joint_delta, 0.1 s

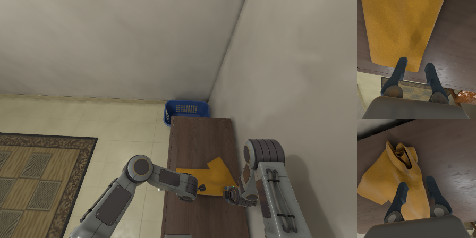R joints 91 3 -10 123 -12 32 83, 176 -266 57, 0 0 -100, -100 5 0, 37. L joints 68 -14 58 89 63 21 101, 190 -34 58, 0 0 -100, -100 5 0, 37. Torso joints 650. Base. Head 0 63. Camera 223 0 853, 46 0 -89, 0 -100 0

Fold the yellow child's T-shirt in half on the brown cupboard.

R508496496509496499500500 L507500507508509496507500 B500500500
